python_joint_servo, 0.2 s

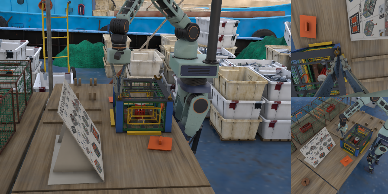R joints -29 46 28 82 -23 58 -37, 428 416 207, 0 0 -100, 99 15 0, 6. Torso joints 443. Base. Camera 508 2009 681, -12 -94 -31, -99 11 4
arm.servo_j([-0.503, 0.801, 0.480, 1.429, -0.405, 1.013, -0.643])
arm.gripper.move(0.006)
torso.move(0.443)
base.move(0.000, 0.000, 0.000)

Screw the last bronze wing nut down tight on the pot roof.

arm.servo_j([-0.538, 0.820, 0.479, 1.385, -0.405, 1.035, -0.623])
arm.gripper.move(0.036)
